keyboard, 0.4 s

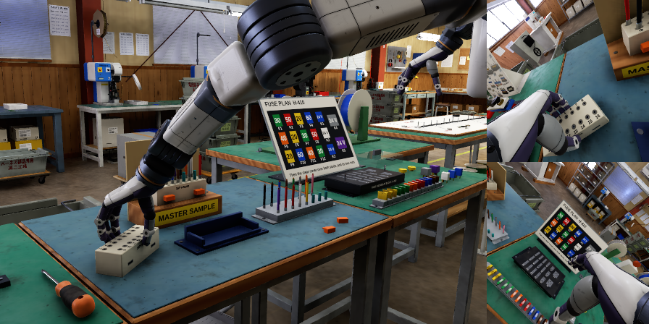R 547 51 1380, 0 100 0, -80 0 59, 96, tips 15 -12 123, 21 106 124, 4 106 125, -13 107 122, -28 104 102. L -217 326 825, 0 100 0, 95 0 -31, 51, tips 16 -15 124, 21 -81 125, 4 -81 125, -13 -80 122, -27 -80 109. Base. Camera 372, 0 20 98, 100 -2 0

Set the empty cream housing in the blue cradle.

L> d1 r18 w1 x16 thumb 0 -7 -4 index 0 8 -3 middle 0 7 -2 little 0 4 0
